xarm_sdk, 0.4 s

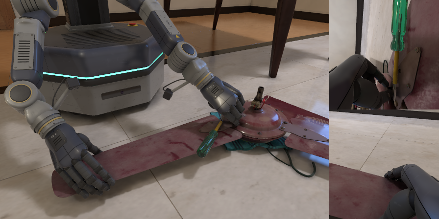R 502 -140 46, 17 56 -81, 99 -10 14, 96, tips 14 -16 122, 20 105 124, 4 103 126, -13 103 121, -28 111 98. L 537 236 77, 16 62 -76, -98 18 -6, 0, tips 15 -36 124, 16 -57 125, 6 -44 67, -10 -42 60, -21 -41 54. Camera 880 -194 422, -74 43 -52, 49 87 1
right.set_servo_cartesian([501.9, -140.1, 46.3, 170.1, -34.8, 90.0])
right.set_gripper_position(850)
right.move_thumb(14.2, -15.9, 121.6)
right.move_index(20.5, 104.9, 124.5)
right.move_middle(4.0, 102.6, 125.8)
right.move_ring(-12.8, 102.7, 121.5)
right.move_little(-28.3, 110.7, 97.7)
left.set_servo_cartesian([536.6, 236.5, 77.1, -175.5, 39.9, -97.7])
left.set_gripper_position(0)
left.move_thumb(15.5, -36.1, 124.2)
left.move_index(15.9, -56.9, 125.4)
left.move_middle(6.4, -43.7, 66.6)
left.move_ring(-9.7, -41.8, 59.6)
left.move_little(-21.5, -40.9, 53.8)

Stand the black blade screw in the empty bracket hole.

right.set_servo_cartesian([502.0, -139.8, 46.1, 170.0, -34.7, 89.9])
right.set_gripper_position(796)
right.move_thumb(15.3, -3.8, 125.6)
right.move_index(19.9, 99.7, 126.5)
right.move_middle(4.5, 98.5, 125.5)
right.move_ring(-12.5, 99.0, 122.2)
right.move_little(-28.3, 111.0, 98.3)
left.set_servo_cartesian([537.0, 238.0, 78.3, -175.4, 36.1, -97.7])
left.set_gripper_position(4)
left.move_thumb(16.4, -42.0, 122.6)
left.move_index(16.2, -51.7, 123.8)
left.move_middle(6.4, -43.6, 66.3)
left.move_ring(-9.8, -41.8, 59.9)
left.move_little(-21.2, -41.0, 53.8)
